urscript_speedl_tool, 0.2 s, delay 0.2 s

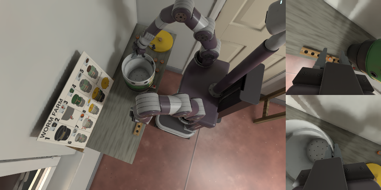R -83 1028 617, -48 87 -12, -26 -1 96, 9. L -87 1103 230, -38 87 31, 13 -28 95, 42. Base. Camera 1310, -2 95 30, 100 2 0

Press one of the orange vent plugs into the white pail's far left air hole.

speedl(in_tool([0.001, -0.002, 0.000, 0.00, 0.00, 0.00]), a=5) # right
rq_move(255) # right
speedl(in_tool([-0.069, -0.041, 0.057, -0.16, -0.16, -1.35]), a=5) # left
rq_move(142) # left
set_base([0.000, 0.000, 0.00])
